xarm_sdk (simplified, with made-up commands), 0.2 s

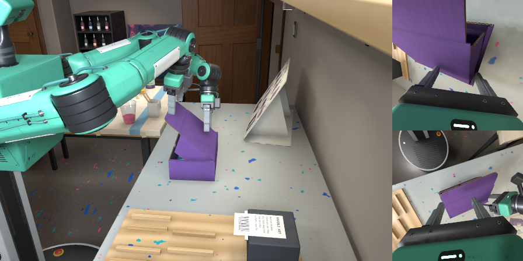R 553 76 251, -13 24 -96, 15 96 22, 68. L 640 218 104, 2 -42 -91, -2 91 -42, 89. Base. Camera 748 -879 598, -12 90 -41, 99 13 -2
right.set_servo_cartesian([552.7, 76.3, 250.5, 167.3, -9.4, 173.3])
right.set_gripper_position(528)
left.set_servo_cartesian([639.8, 217.7, 104.2, -155.3, 0.4, -178.7])
left.set_gripper_position(684)
base.move(0.0, 0.0, 0.0)

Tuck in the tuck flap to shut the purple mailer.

right.set_servo_cartesian([535.6, 115.4, 240.4, 175.0, -7.7, 178.7])
right.set_gripper_position(241)
left.set_servo_cartesian([637.4, 218.8, 89.4, -155.4, -0.3, -178.8])
left.set_gripper_position(698)
base.move(-0.1, 0.1, 0.0)
